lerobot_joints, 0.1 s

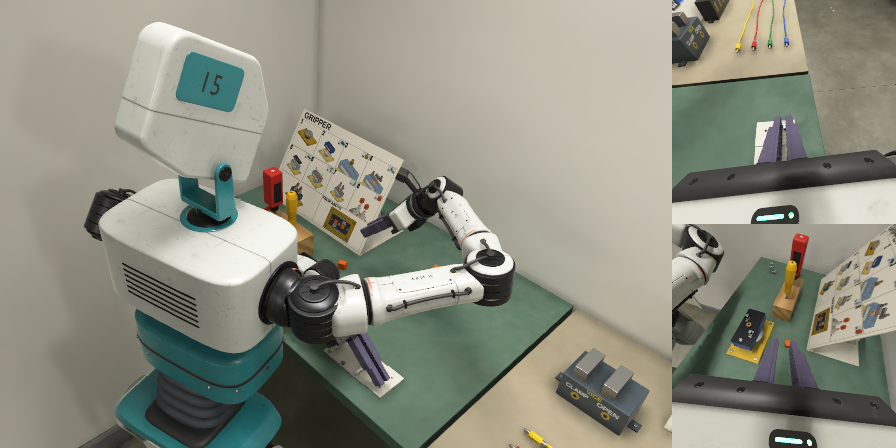R joints 98 50 -100 91 -49 57 -57, 522 -106 190, 7 70 -71, 100 -9 0, 21. L joints 51 -7 -86 93 -122 54 -8, 237 -299 38, -15 -70 -69, -98 21 0, 8. Torso joints 402. Base. Camera -569 -616 1068, 71 39 -59, 51 -86 4
{"right_j1.pos": 97.6, "right_j2.pos": 49.9, "right_j3.pos": -99.6, "right_j4.pos": 90.7, "right_j5.pos": -48.9, "right_j6.pos": 56.6, "right_j7.pos": -56.7, "right_grip.pos": 16, "left_j1.pos": 51.4, "left_j2.pos": -7.5, "left_j3.pos": -85.7, "left_j4.pos": 93.1, "left_j5.pos": -122.5, "left_j6.pos": 54.1, "left_j7.pos": -7.7, "left_grip.pos": 6, "t1.pos": 402.3, "forward.pos": 0.0, "left.pos": 0.0, "turn_left.pos": 0.0}

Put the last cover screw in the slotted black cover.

{"right_j1.pos": 97.6, "right_j2.pos": 49.9, "right_j3.pos": -99.6, "right_j4.pos": 90.7, "right_j5.pos": -49.0, "right_j6.pos": 56.6, "right_j7.pos": -56.6, "right_grip.pos": 16, "left_j1.pos": 53.8, "left_j2.pos": -5.2, "left_j3.pos": -83.2, "left_j4.pos": 97.8, "left_j5.pos": -121.4, "left_j6.pos": 57.2, "left_j7.pos": -5.0, "left_grip.pos": 0, "t1.pos": 402.3, "forward.pos": -0.2, "left.pos": 0.0, "turn_left.pos": 0.0}
